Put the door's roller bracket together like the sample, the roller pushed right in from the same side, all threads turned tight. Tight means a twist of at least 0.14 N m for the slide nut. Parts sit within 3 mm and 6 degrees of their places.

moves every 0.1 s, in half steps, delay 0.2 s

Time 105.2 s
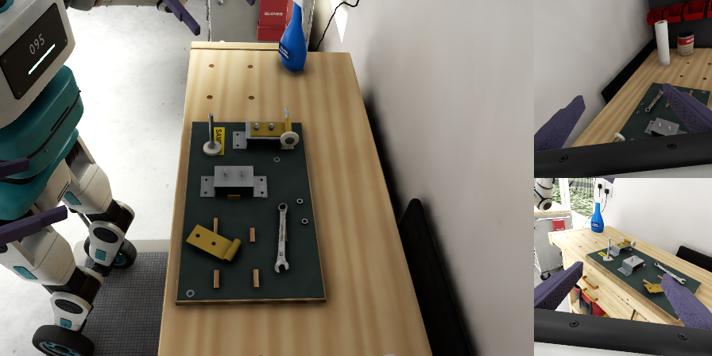C550 R414657374570528566568500427128e327698352 L486625462564534431424515436128e440663552

hold
B501500506
B505500520
L500500502 B510500537
B514501551
R502500502 B516501559
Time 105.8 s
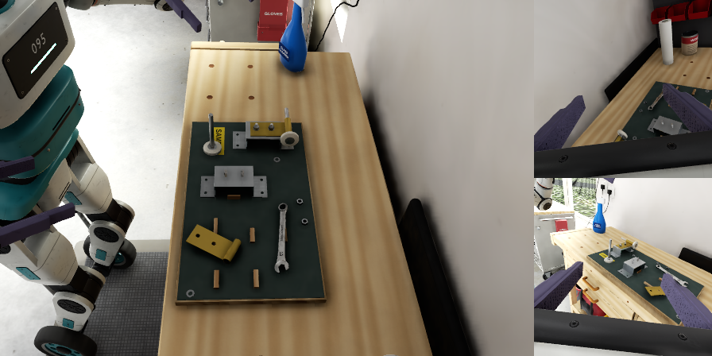C550 R420657377566527570573500431128e334698350 L486625469568534435428515432128e436663556

L500502502 B516501559
B514500551
R500500500 B510500536
B505500518
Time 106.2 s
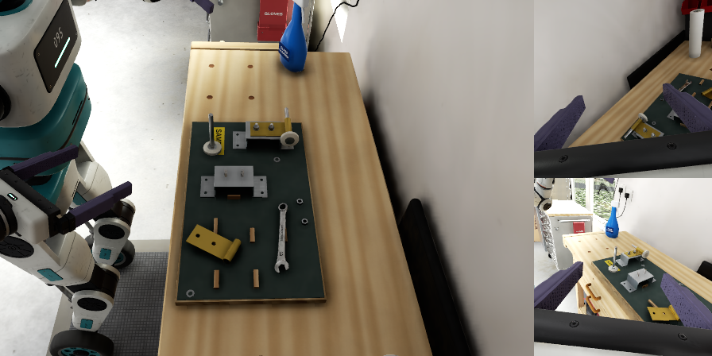C550 R439657388553528580583500445128e359698347 L488625490578534448441515421128e422663567

R498500498 L498498498
hold
L500498498
R500500500
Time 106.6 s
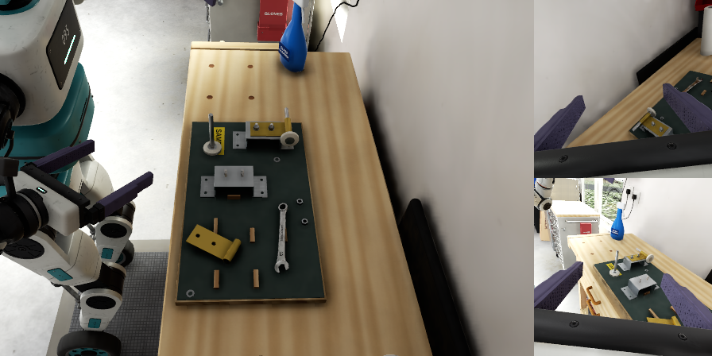C550 R442657390551528582585500447128e363698347 L488625493580534450443515419128e420663569

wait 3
R502500502
R504502504502498502500
R506502508502498504500e514504498
R508504510502498506500e522506498
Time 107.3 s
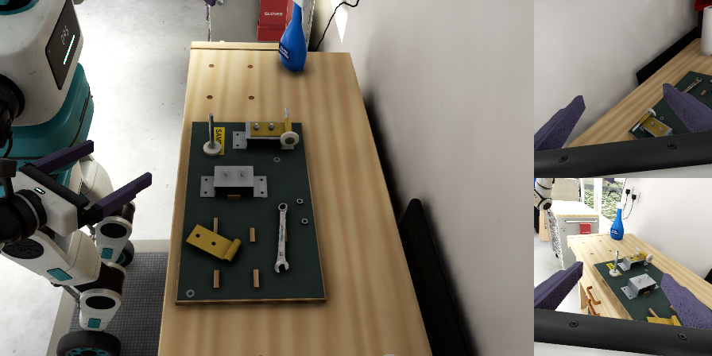C550 R442657391551527582585500447128e363698346 L488625493580534450443515419128e420663569

R512506514502496508500e528506496
R514506518504496512500e532506494
R516508522504496514500e536506492
R518508528502494514500e542506492
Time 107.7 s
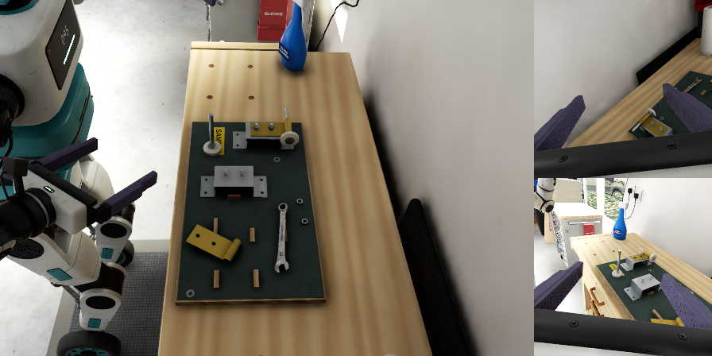C550 R444658393547528584586506450128e369699346 L488625493580534450443515419128e420663569

R520510530502494516500e548504492
R520512532500494518500e552502492
R520514536498494520500e556500492
R522514538496496520500e560496492
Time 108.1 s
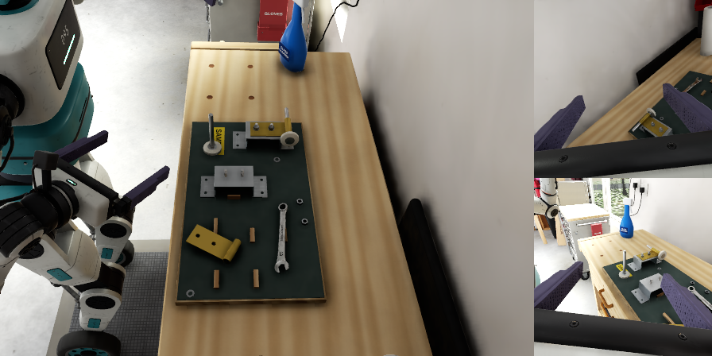C550 R448660400539532586587517454128e380700344 L488625493580534450443515419128e420663569

R522516540494498522500e564494490
R522518540492498524500e566488490
R522520540488500524500e568482490
R522522538484502522500e568478490
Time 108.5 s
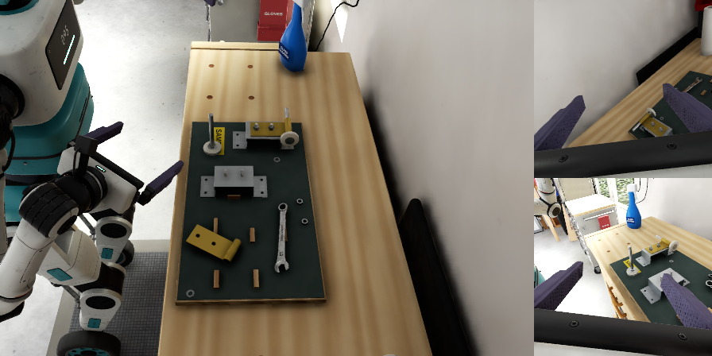C550 R453664408530541586585530456128e394698342 L488625493580534450443515419128e420663569

R522524536482506522500e566474490
R522528532480510522500e564470490
R524530526478512520500e562466490
R526532518476516520500e560462490
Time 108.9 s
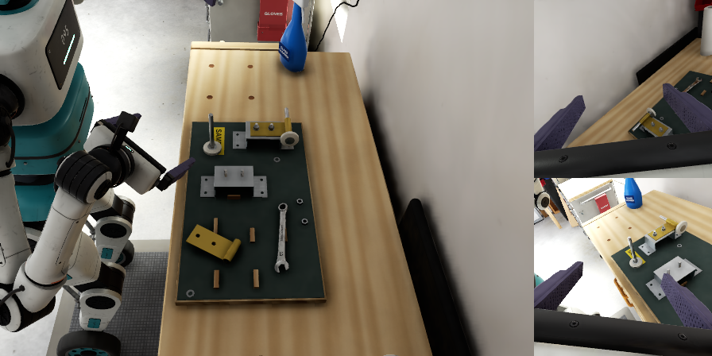C550 R458669417524556579577539449128e409692339 L488625493580534450443515419128e420663569

R526534512474520518500e556458488
R528534504474524514500e550454488
R532534494474526510500e544452488
R534532486474530508500e540450488
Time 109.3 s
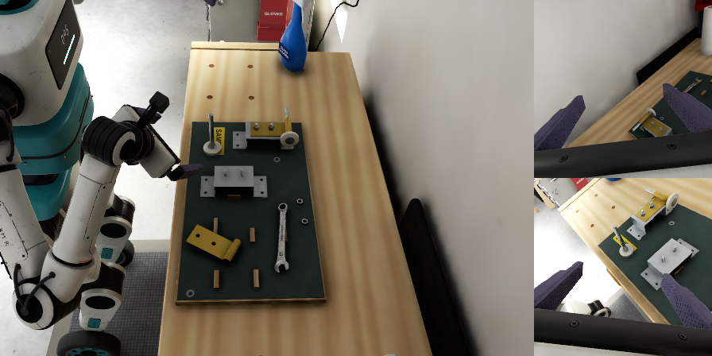C550 R463676420524573564564538433128e421683337 L488625493580534451443515419128e420663569

R534530478474532506500e536448488
R536528470474534504500e532446486
R538524462476536500500e526446486
R536520456478538496500e518450486
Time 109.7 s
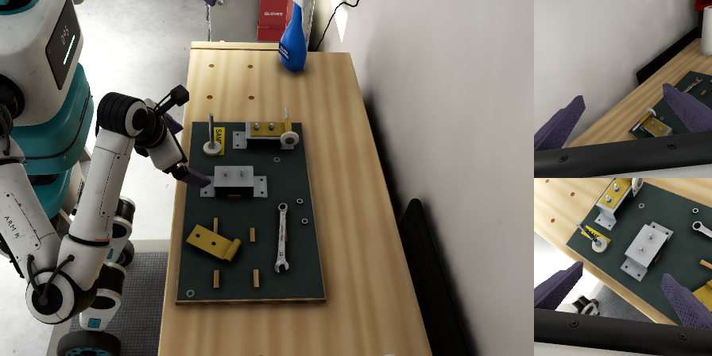C550 R471683417531586541544525414128e430671335 L488625493580534450443515419128e420663569

R536514450480538494500e514450488
R536510448482538492500e512450488
R534506446482536490500e510454488
R532502444484534488500e506458490
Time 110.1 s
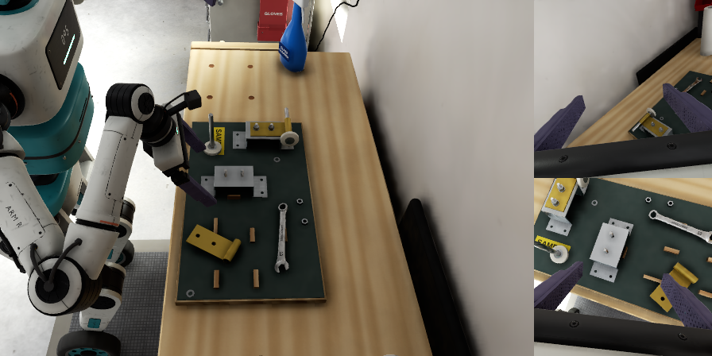C550 R479687407542589515517509402128e433660332 L488625493580534450443515419128e420663569

R530500444486534488500e504460490
R526498446490532488500e500464492
R524494448490528488500e498468490
R520492452492524488500e496472492
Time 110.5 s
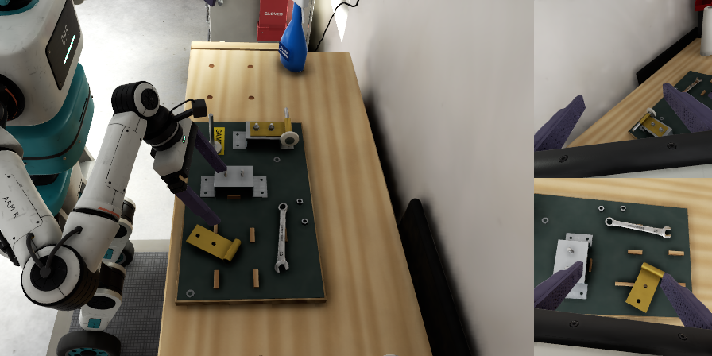C550 R486688394551586493490497400128e434652330 L488625493580534450443515419128e420663569

R516492458492522488500e496478490
R514494462494520488500e496482494
R512494468496516490500e496484496
R508494474496512494500e498486496
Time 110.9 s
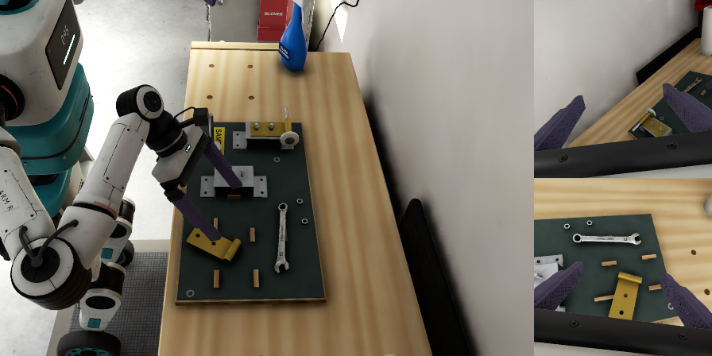C550 R491686384556580478472493404128e433646328 L488625493580534450443515419128e420663569

R504494480496508496500e500488500
R504496488498506496500e498492496
R502498494
hold
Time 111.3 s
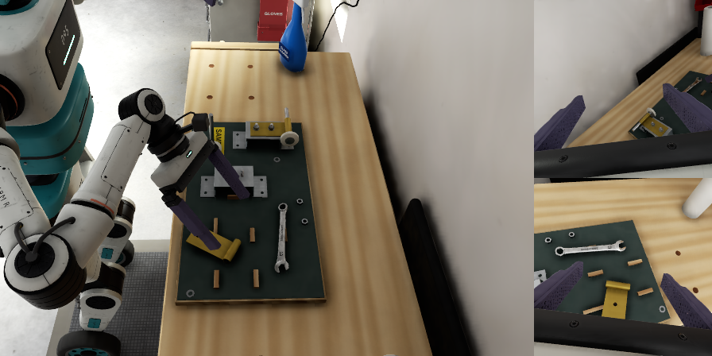C550 R492685379558576471463492407128e433644327 L488625493580534450443515419128e420663569

hold
R502518500500500500460
R504538498500500500460
R504546496500500502460
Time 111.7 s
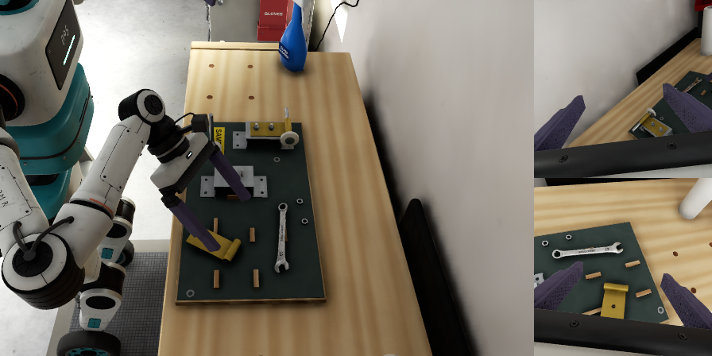C550 R493685379558576471463493408128e432644327 L488625493580534450443515419128e420663569

R504548496
R506548498
R506548498500500500460
R504548498502500502478
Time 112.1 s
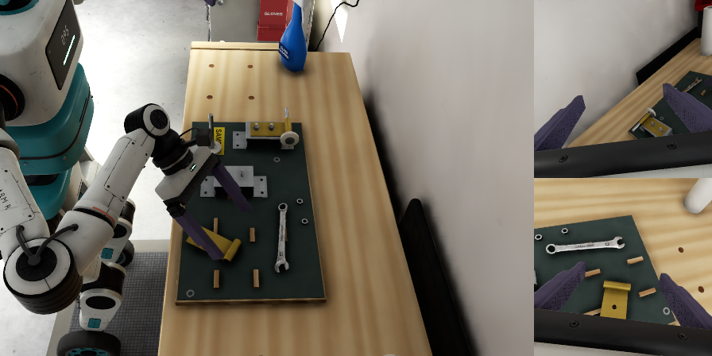C550 R494696378557577470463492408098e431648327 L488625493580534450443515419128e420663569

R502548500
R500540500
R500530500
R500522500
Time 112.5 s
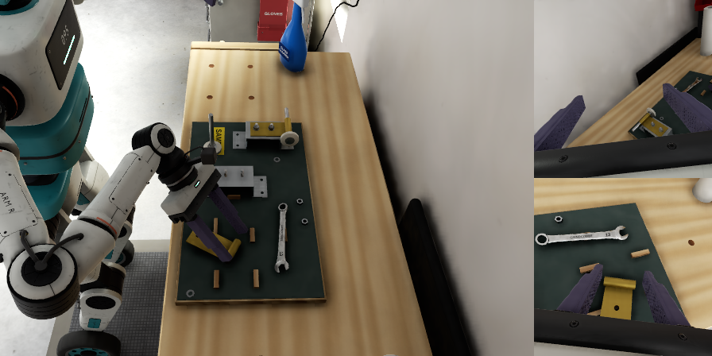C550 R494706378556577471463492408066e430652327 L488625493580534450443515419128e420663569

R500514500
R500506500
hold
hold
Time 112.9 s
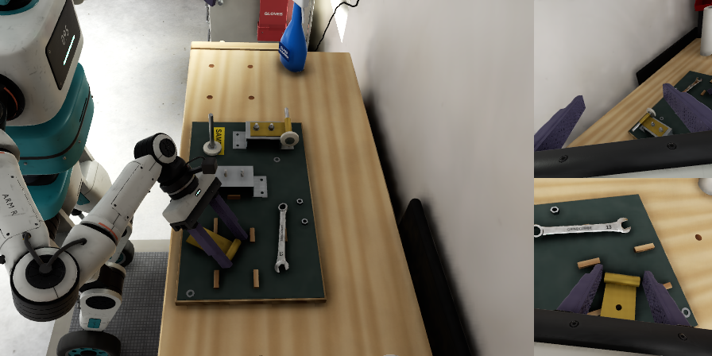C550 R494710378556577471463492408066e430653327 L488625493580534450443515419128e420663569

R500500500500500500460
R500500500500500500460
R500500500500500500460
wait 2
R500500500500500500490
R500500500500500500490
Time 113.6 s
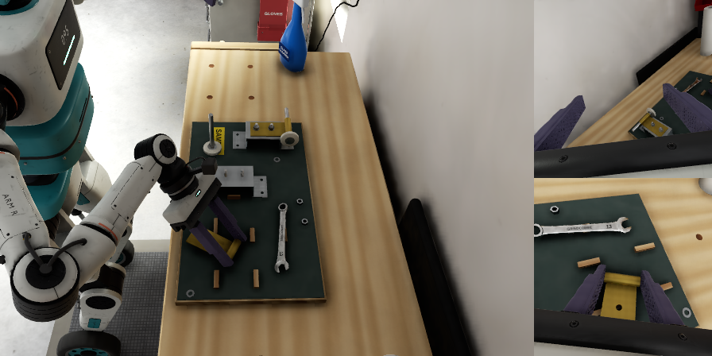C550 R494710378556577471463492408055e430653327 L488625493580534450443515419128e420663569

R500500500500500500490
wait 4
R500478502
R502454510500496500500
R514446546502486494500e522482512
R526454584504476490500
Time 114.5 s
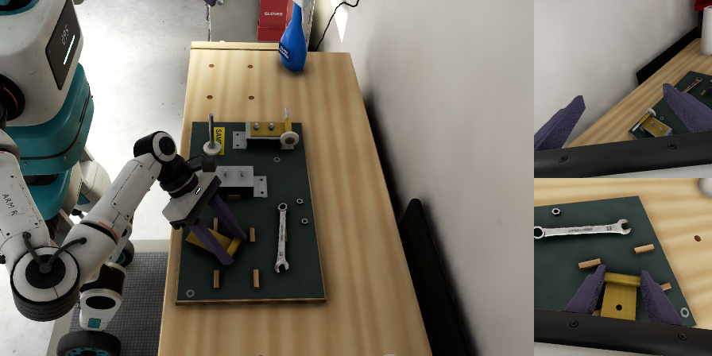C550 R495706378557577472464492407056e431652327 L488625493580534450443515419128e420663569

R533462608504472488500
R535468616504470488500
R535470618504470486500
R533472614502470484500e546502552
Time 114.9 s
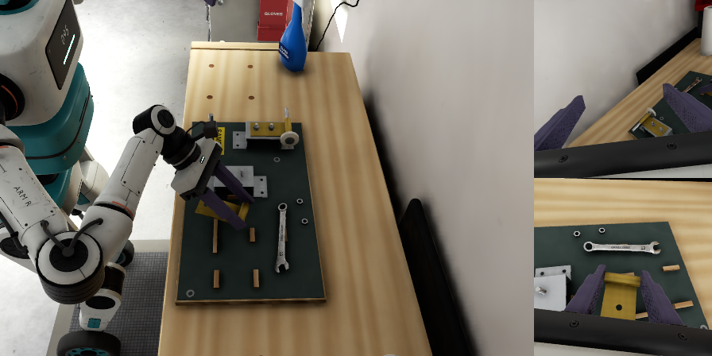C550 R501697400567573486482497402056e441652336 L488625493580534450443515419128e420663569

R529474602502474486500e540498550
R524482586502478488500e530500542
R514498552502486492500
R506512522502492496500
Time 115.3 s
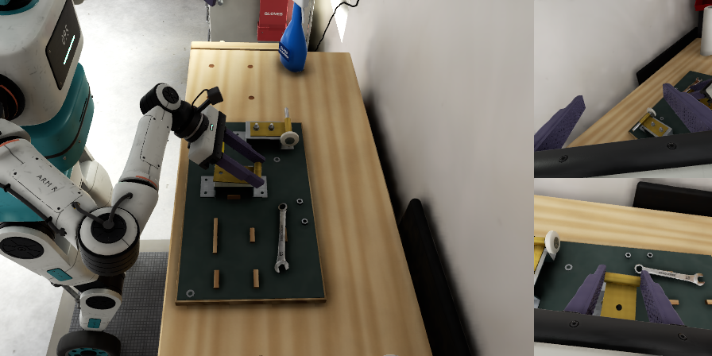C550 R508692422576566501501499400056e450652347 L488625493580534450443515419128e420663569

R502512506
hold
hold
hold
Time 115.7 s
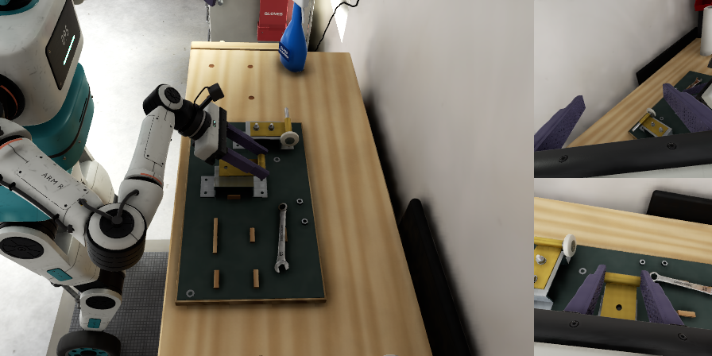C550 R509694425577564504505500400056e450654348 L488625493580534450443515419128e420663569

R498502498
R498504498500500502500
R498508498
R500510498
R500514500
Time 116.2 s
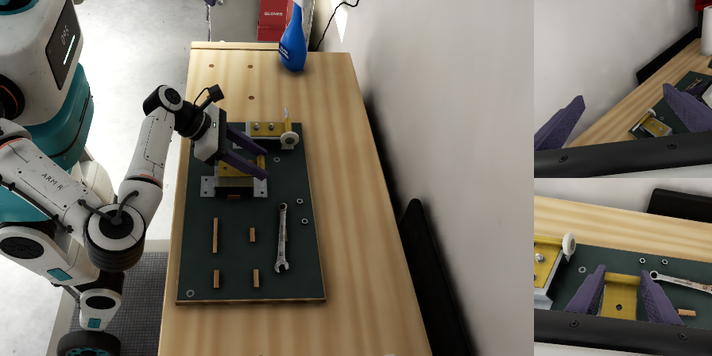C550 R508695425576565504505500400056e450654348 L488625493580534450443515419128e420663569

R500516500
R498516500
R498514500
R500512500
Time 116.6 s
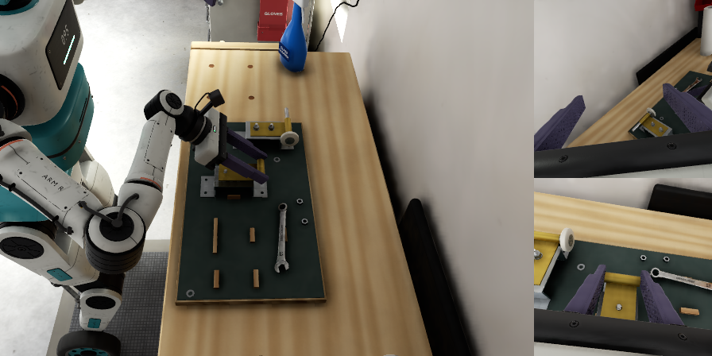C550 R508698425576565504505500400056e449656348 L488625493580534450443515419128e420663569

R500510500
hold
hold
R500500500498500500510
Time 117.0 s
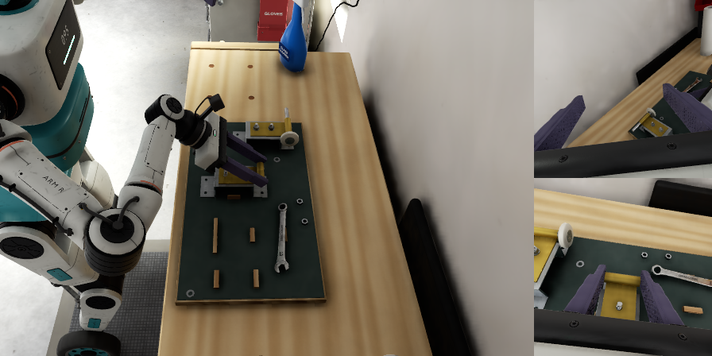C550 R508700425576565504505500400056e449657348 L488625493580534450443515419128e420663569

hold
R500500500500500498500
hold
hold
hold
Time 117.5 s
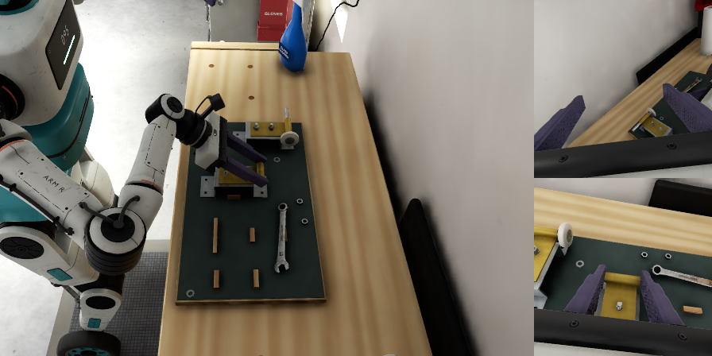C550 R508700425576565504505500400065e449657348 L488625493580534450443515419128e420663569

hold
hold
R494488500
R490474500
R490468500
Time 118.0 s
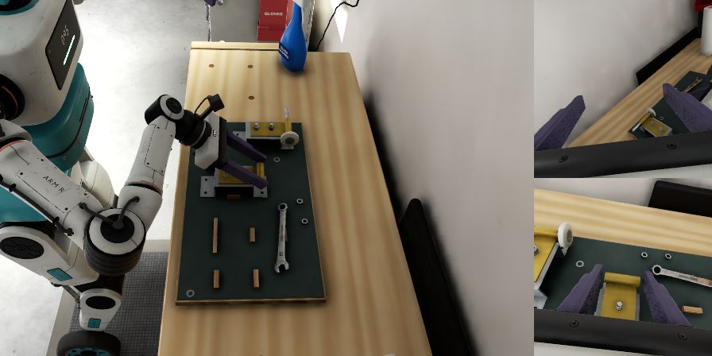C550 R508699425576565504505500400066e449657348 L488625493580534450443515419128e420663569

R490474500
R494486500
hold
hold
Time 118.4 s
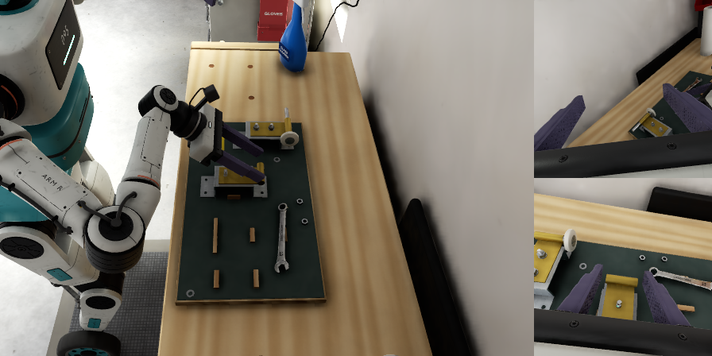C550 R506694425576564504505500400066e449655348 L488625493580534450443515419128e420663569

R514504520498482506460
R526510546496460512460
R540516570494436514460e498474488
R546522586494418514500
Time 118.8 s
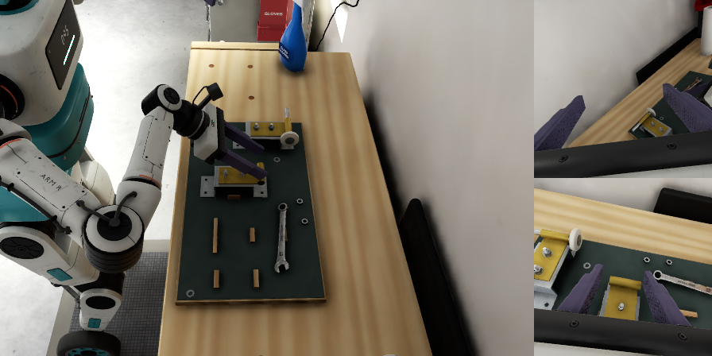C550 R509695430572568513519499402066e449653347 L488625493580534450443515419128e420663569

R540528582498416510464
R530538570504422504500e508484508
R518538544506444498500
R510530518506468496500
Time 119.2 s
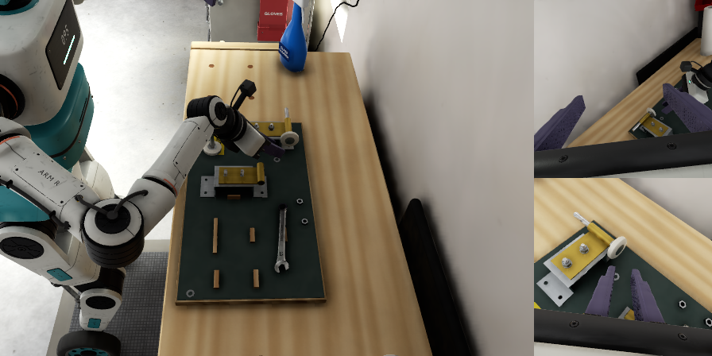C550 R517702447548574548571499430024e451648348 L488625493580534450443515419128e420663569

R500522504502484498500
R500508500500494500500
hold
hold
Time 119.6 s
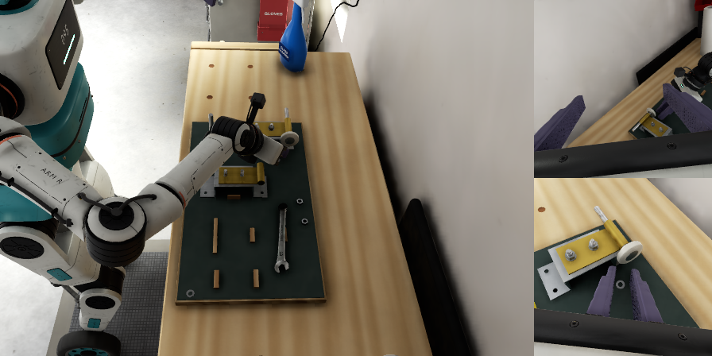C550 R518706449541572556581500441024e451650348 L488625493580534450443515419128e420663569

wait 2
R500518500
R500532502
R500530502502500500500
R500516500
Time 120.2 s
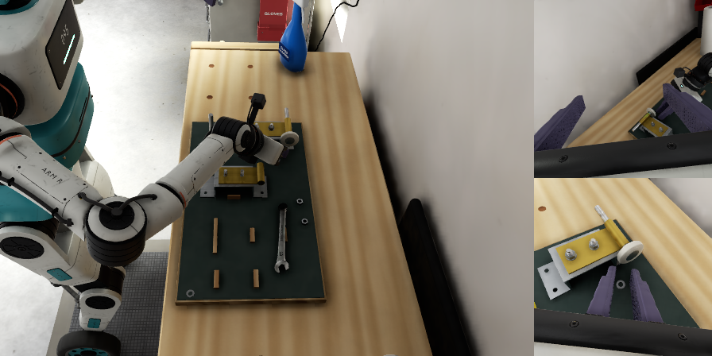C550 R518709449541572556581500441024e451651348 L488625493580534450443515419128e420663569

hold
hold
hold
R500506498498500500487
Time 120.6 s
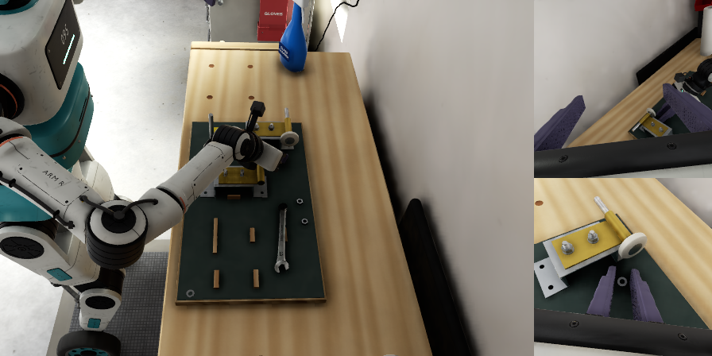C550 R518711450541571557581500441024e450652348 L488625493580534450443515419128e420663569

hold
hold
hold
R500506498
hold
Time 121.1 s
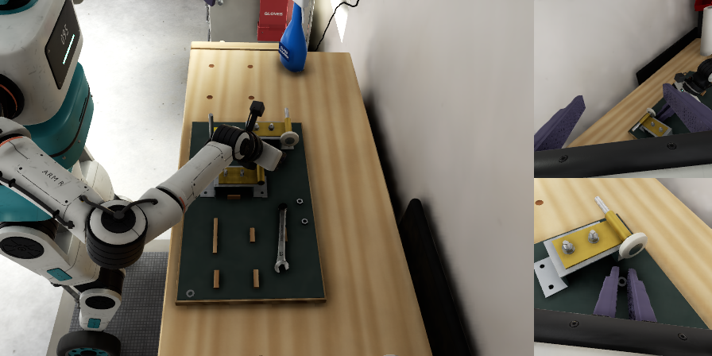C550 R518711450541571557581500442014e450652348 L488625493580534450443515419128e420663569

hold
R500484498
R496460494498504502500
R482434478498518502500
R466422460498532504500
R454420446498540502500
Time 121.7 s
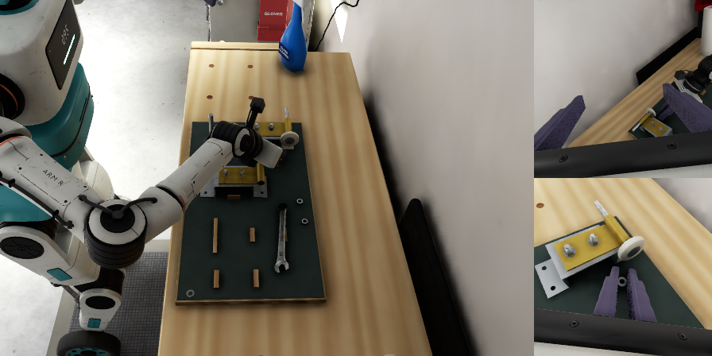C550 R517705448542572555579500439014e450649346 L488625493580534450443515419128e420663569

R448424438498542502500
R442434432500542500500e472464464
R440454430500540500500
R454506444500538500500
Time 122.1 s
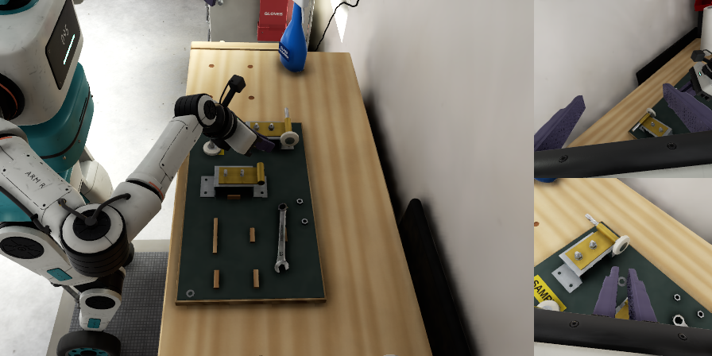C550 R507688436556573540558500419014e444642337 L488625493580534450443515419128e420663569

R472552464500534498500
R488558482500524498500
R496538494500512500500
R498520498500506500500
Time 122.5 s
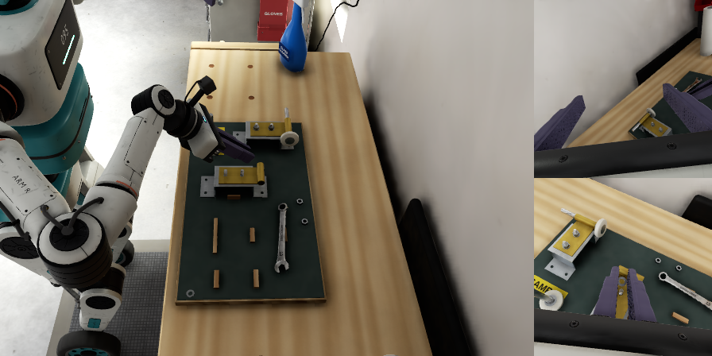C550 R498692426565572524535500406014e442645336 L488625493580534450443515419128e420663569

hold
hold
hold
R500500500
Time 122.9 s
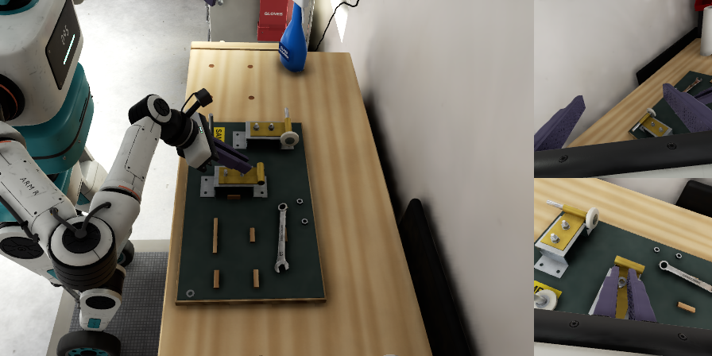C550 R498695425567571521531500405014e442647336 L488625493580534450443515419128e420663569

R500504500
R500506500
R500508500
R500512500500498500500
R500514500
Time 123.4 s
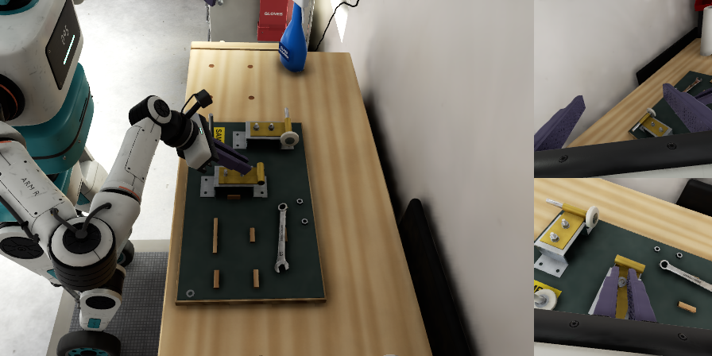C550 R498696425567571521531500405014e442647336 L488625493580534450443515419128e420663569

R500514500
R500514500
R500512500
R500508500
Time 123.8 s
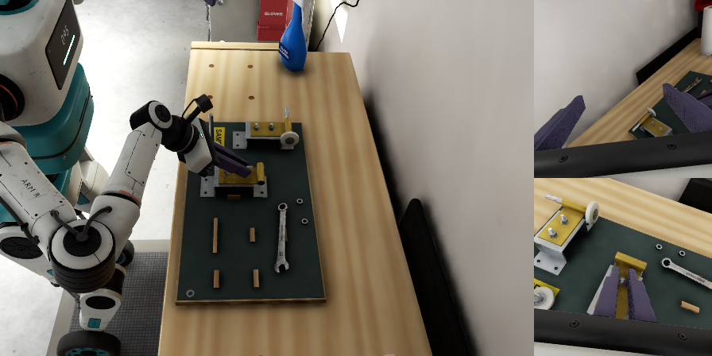C550 R498699425566571522531500405014e442649336 L488625493580534450443515419128e420663569

hold
hold
R500500500500500500510
hold
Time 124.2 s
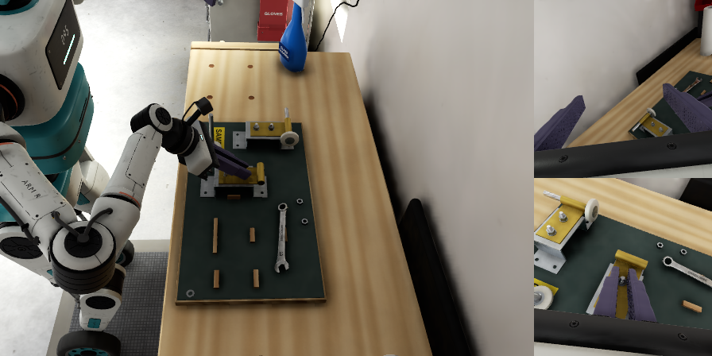C550 R498700425566571522531500405014e442649336 L488625493580534450443515419128e420663569

hold
hold
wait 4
R500480498500502502500
R498462490500508504500e506472500
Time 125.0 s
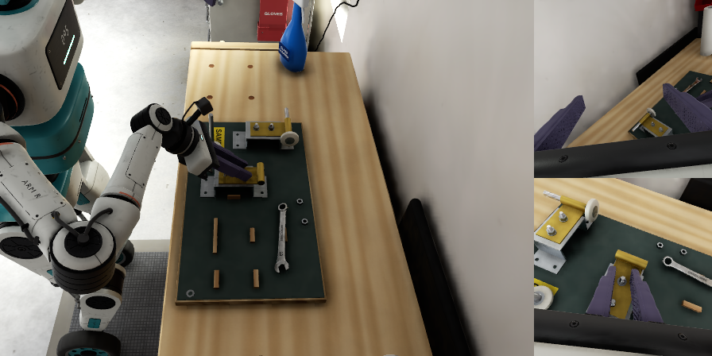C550 R498700425566571522531500405024e442649336 L488625493580534450443515419128e420663569

R486468456502526510500
R474488418502544516500
R467506394502556518500
R465516386502560516500
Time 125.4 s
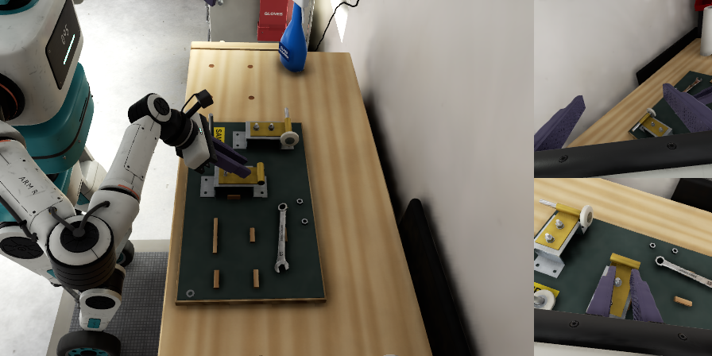C550 R496695419565575514518502402024e441645334 L488625493580534450443515419128e420663569

R463520382500564514500e472498474
R461520382498564510500e472492474
R463518382496564506500
R463518382496564504500
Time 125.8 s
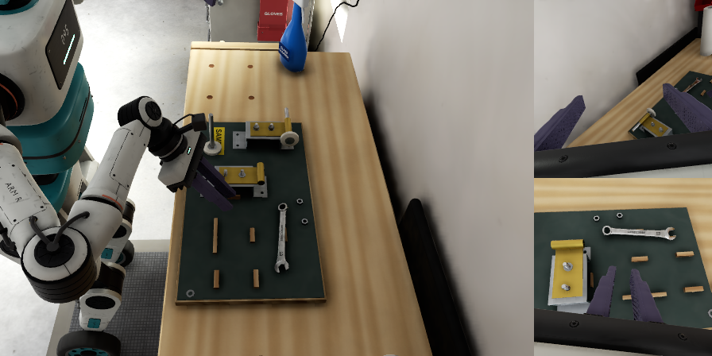C550 R488698394556582487473503404024e434644328 L488625493580534450443515419128e420663569

R461516382494564500500
R461516386492562498500
R465514398490556496500
R470514416490548494500
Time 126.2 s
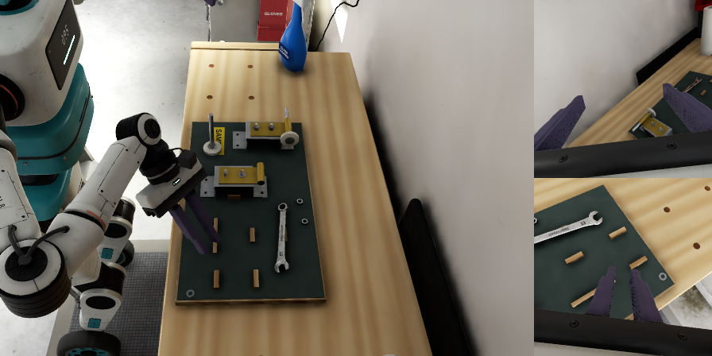C550 R480701368542582461432500427024e426645323 L488625493580534450443515419128e420663569

R480518450492532496500
R492520478496516498500
R498514494
hold
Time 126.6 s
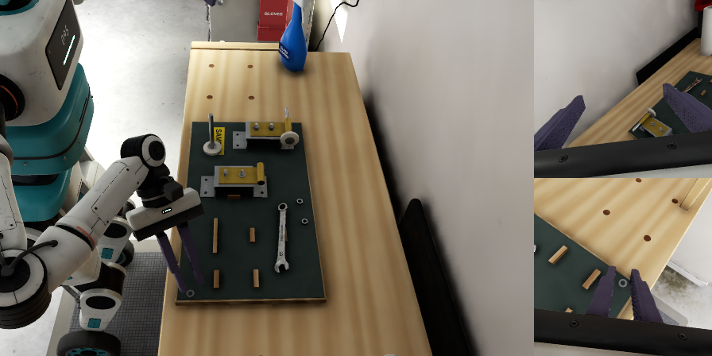C550 R474705353531578445413500451024e424647322 L488625493580534450443515419128e420663569

hold
hold
R502514500
R502524500
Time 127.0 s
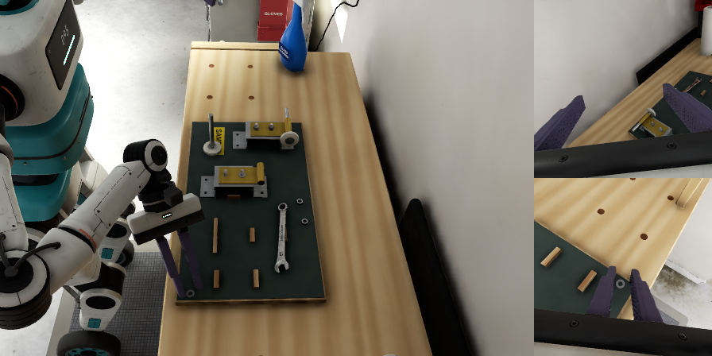C550 R474706353530578445412500452024e423647322 L488625493580534450443515419128e420663569

R502524500500502500500
R500516500
R500512500
R500508502
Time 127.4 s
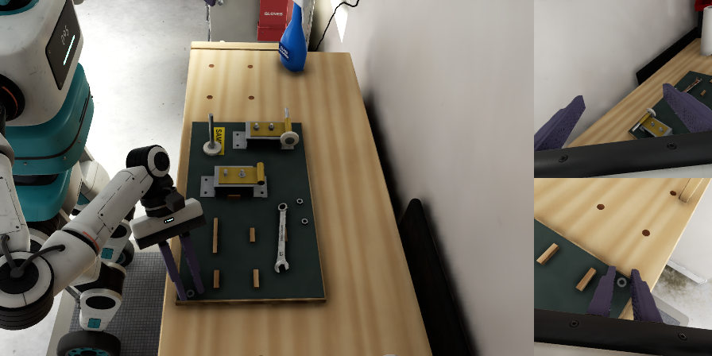C550 R474711353530577444412500453024e424649322 L488625493580534450443515419128e420663569

hold
hold
R500504502500498500487
hold
hold
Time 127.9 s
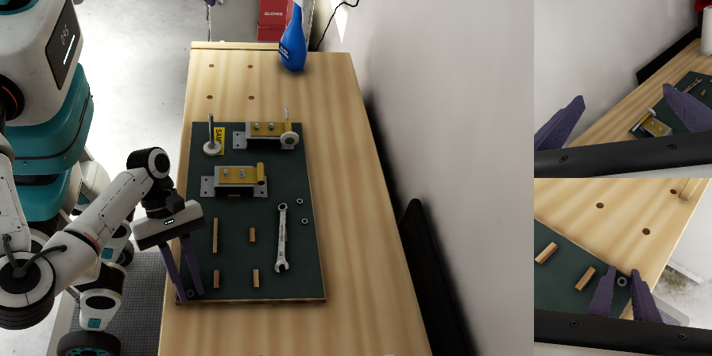C550 R474711353530577444412500453024e424649322 L488625493580534450443515419128e420663569

hold
hold
hold
hold
